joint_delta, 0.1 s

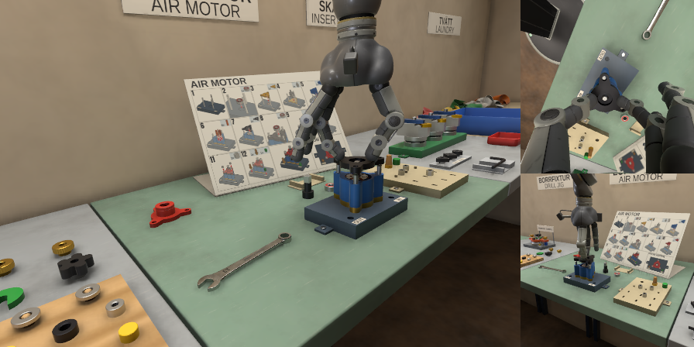R joints 27 41 25 124 -48 27 -4, 482 -32 125, -1 2 -100, 88 47 0, 33, tips 0 -30 175, 30 95 176, 0 27 178, -30 95 176. Torso joints 938. Base. Camera 160 424 250, 76 -58 -28, -62 -78 -7

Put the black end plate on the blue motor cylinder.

R494508492498496492507485t500523491i500500500m500466485r500500500 B500500500
